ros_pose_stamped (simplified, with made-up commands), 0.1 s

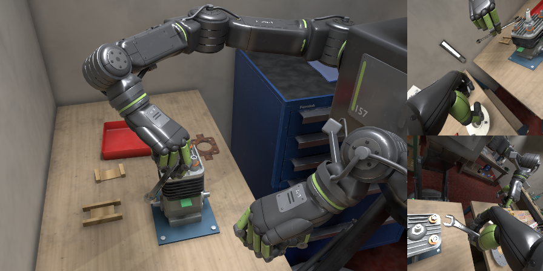R 513 -87 249, 2 2 -100, -67 74 1, 9, tips 15 34 124, 24 58 125, 6 59 124, -10 43 56, -22 42 51. L 424 137 234, 0 0 -100, -92 39 0, 18, tips 17 -23 106, 17 -70 108, 6 -44 74, -10 -40 66, -21 -39 60. Base. Camera 659 437 706, -31 -76 -57, -92 38 0
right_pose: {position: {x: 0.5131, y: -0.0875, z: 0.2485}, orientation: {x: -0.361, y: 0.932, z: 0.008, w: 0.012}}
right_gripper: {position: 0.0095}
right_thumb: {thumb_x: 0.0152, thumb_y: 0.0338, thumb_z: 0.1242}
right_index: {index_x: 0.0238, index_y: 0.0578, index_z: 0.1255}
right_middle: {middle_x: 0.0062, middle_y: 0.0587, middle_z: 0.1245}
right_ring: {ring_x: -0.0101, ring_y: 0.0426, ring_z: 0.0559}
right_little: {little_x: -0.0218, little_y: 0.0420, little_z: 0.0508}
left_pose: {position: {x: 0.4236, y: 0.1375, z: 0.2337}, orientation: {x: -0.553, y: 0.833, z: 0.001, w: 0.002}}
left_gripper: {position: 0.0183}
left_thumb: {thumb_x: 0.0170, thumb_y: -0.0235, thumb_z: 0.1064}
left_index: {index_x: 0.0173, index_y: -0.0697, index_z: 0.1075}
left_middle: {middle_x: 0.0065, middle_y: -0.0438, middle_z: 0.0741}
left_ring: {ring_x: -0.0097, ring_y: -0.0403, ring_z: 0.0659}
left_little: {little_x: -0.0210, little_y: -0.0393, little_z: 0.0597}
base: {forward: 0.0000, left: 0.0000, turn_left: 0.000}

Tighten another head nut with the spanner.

right_pose: {position: {x: 0.5323, y: -0.0851, z: 0.2427}, orientation: {x: -0.415, y: 0.910, z: 0.009, w: 0.011}}
right_gripper: {position: 0.0000}
right_thumb: {thumb_x: 0.0155, thumb_y: 0.0432, thumb_z: 0.1213}
right_index: {index_x: 0.0224, index_y: 0.0539, index_z: 0.1240}
right_middle: {middle_x: 0.0062, middle_y: 0.0537, middle_z: 0.1227}
right_ring: {ring_x: -0.0107, ring_y: 0.0422, ring_z: 0.0564}
right_little: {little_x: -0.0210, little_y: 0.0412, little_z: 0.0514}
left_pose: {position: {x: 0.4244, y: 0.1382, z: 0.2331}, orientation: {x: -0.553, y: 0.833, z: 0.001, w: 0.001}}
left_gripper: {position: 0.0185}
left_thumb: {thumb_x: 0.0172, thumb_y: -0.0229, thumb_z: 0.1065}
left_index: {index_x: 0.0173, index_y: -0.0698, index_z: 0.1075}
left_middle: {middle_x: 0.0065, middle_y: -0.0439, middle_z: 0.0736}
left_ring: {ring_x: -0.0097, ring_y: -0.0404, ring_z: 0.0658}
left_little: {little_x: -0.0207, little_y: -0.0393, little_z: 0.0597}
base: {forward: -0.0001, left: 0.0000, turn_left: 0.000}
